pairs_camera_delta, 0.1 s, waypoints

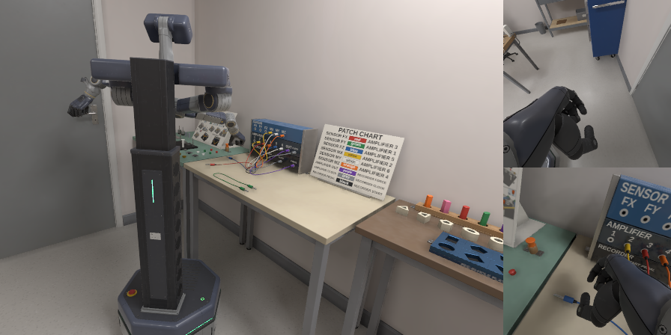R -112 -139 1721, -32 76 57, 76 -15 63, 10, tips 17 29 106, 18 65 108, 6 43 74, -10 40 66, -21 39 59. L -993 -295 1535, -32 73 61, 54 -39 75, 11, tips 17 -28 107, 17 -66 107, 6 -43 74, -10 -41 66, -22 -39 59. Base. Camera 496, 6 -95 -30

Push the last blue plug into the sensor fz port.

R: position x=-1 y=+18 z=+5 rotation rx=+0.2 ry=-0.3 rz=-0.4 grip=-1 thumb thumb_x=+0 thumb_y=+0 thumb_z=+0 index index_x=+0 index_y=+1 index_z=-1 middle middle_x=+0 middle_y=+0 middle_z=+0 ring ring_x=+0 ring_y=+0 ring_z=-1 little little_x=-1 little_y=+0 little_z=+0 | L: position x=+0 y=+0 z=+0 thumb thumb_x=+0 thumb_y=+0 thumb_z=+0 index index_x=+0 index_y=+0 index_z=+0 middle middle_x=+0 middle_y=+0 middle_z=+1 ring ring_x=+0 ring_y=+0 ring_z=-1 little little_x=+0 little_y=+0 little_z=+0 | base forward=+0 left=+0 turn_left=+0.0
